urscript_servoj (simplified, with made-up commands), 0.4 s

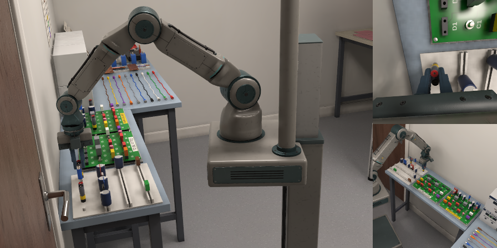R joints -17 46 -9 92 9 42 74, 612 100 56, 0 0 -100, -94 -33 0, 14. Torso joints 575. Base. Camera 104 1454 725, 9 -93 -36, -100 -7 -6
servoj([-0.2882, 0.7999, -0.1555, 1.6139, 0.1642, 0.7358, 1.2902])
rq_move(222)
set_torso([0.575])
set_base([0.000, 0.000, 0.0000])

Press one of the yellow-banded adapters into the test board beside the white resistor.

servoj([-0.2203, 0.7170, -0.1446, 1.6129, 0.1294, 0.8156, 1.2549])
rq_move(255)
set_torso([0.574])
